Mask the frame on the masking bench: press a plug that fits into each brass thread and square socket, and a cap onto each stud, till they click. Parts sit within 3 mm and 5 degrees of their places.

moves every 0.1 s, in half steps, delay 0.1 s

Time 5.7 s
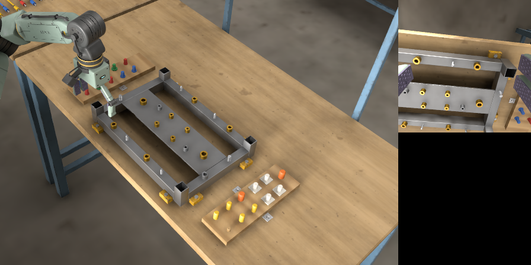C547 R442731488500600500426500567120e370708527

hold
B501498500
B505493500
B511486500
B517478500
B522471500
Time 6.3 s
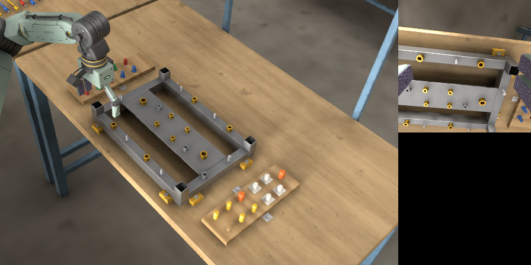C547 R447731488500600500426500567120e373708527

B525467500
B528463500
B530460500
B531459500
B531459500
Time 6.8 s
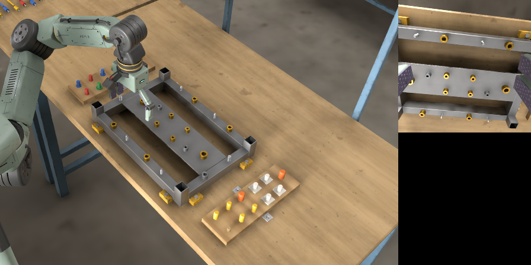C547 R470731486500600500426500567120e395708525

B531459500
B529461500
B525466500
B521472500
B517478500
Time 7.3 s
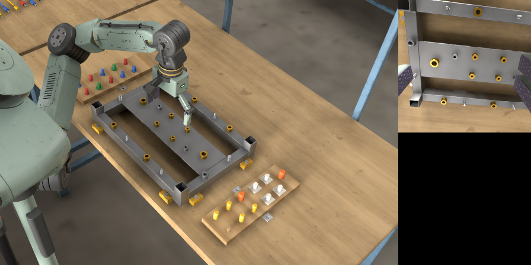C547 R495731484500600500426500567120e421708523

B512485500
B507491500
hold
hold
hold
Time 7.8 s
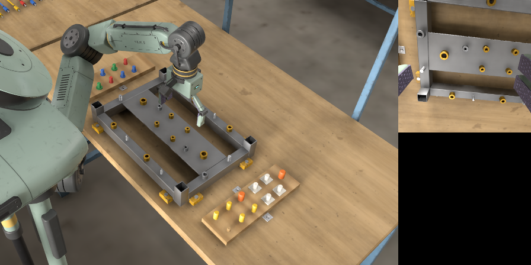C547 R502731483500600500426500567120e430708522

hold
hold
R513512485500492500460
R528526468500484500460
R542540451500480500460
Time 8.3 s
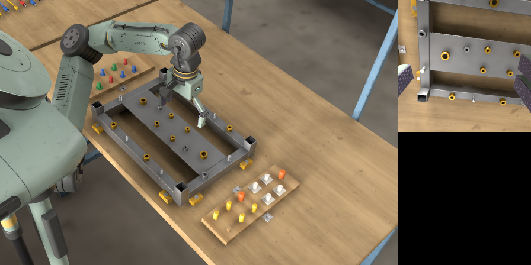C547 R503732481500600500423500564118e430707522

R550546442500480500460
R555552434500480500460
R559556429500480500460e581510486
R563558427500480498460e587520485
R565558427500480498460e587518479
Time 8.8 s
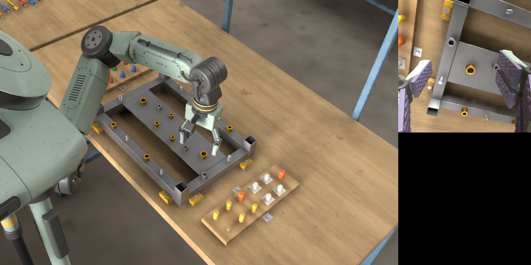C547 R517745465499600500413499549077e445705518

R563558427500480498460e590530477
R561556427500480498465e588532473
R559556429498480498500e578522466
R555554436498480498500e565510463
R542548451500480498500e550512470
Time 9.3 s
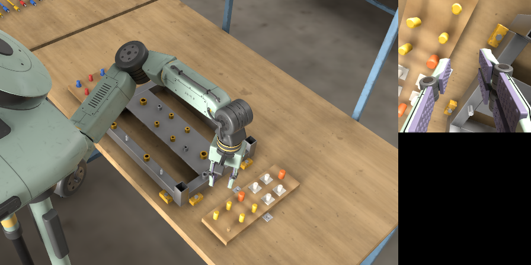C547 R533760446499600500405499532032e469712511

R529538466500482498500e539520481
R515522483500488498500e522522494
Re506512502
hold
R500500500
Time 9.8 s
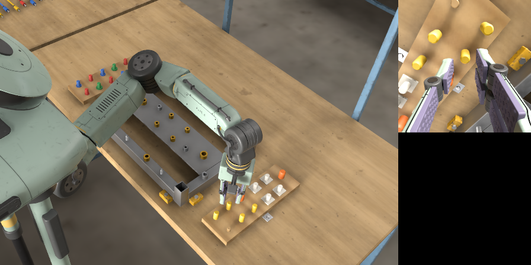C547 R538767440500600500402500522028e477715506

R500504500
R500520500
R500538502
R500542502
R500534500500500500472
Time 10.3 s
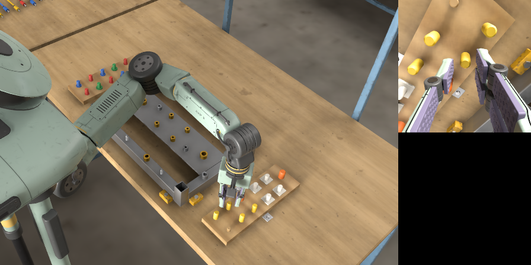C547 R538772440500600500402500522028e478717507

R500520500
hold
hold
hold
hold
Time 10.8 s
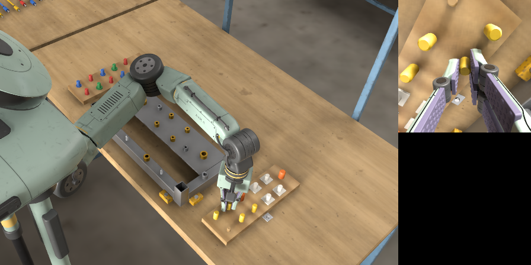C547 R538776440500600500402500522013e478720507

hold
R500478500e496484496
R496454502e490474497
R475442512e475472508
R450450524e454478524
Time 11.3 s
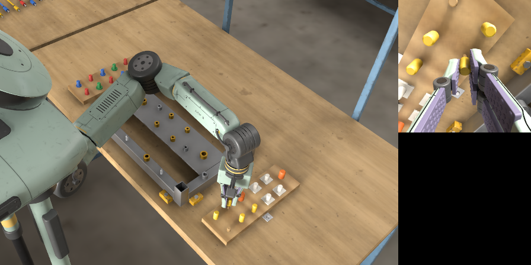C547 R538770441500600500402500522013e477717507

R427460538e433484539
R413472545e421492544
R405476547e413496547
R403478548e409502543
R405478547e407506539
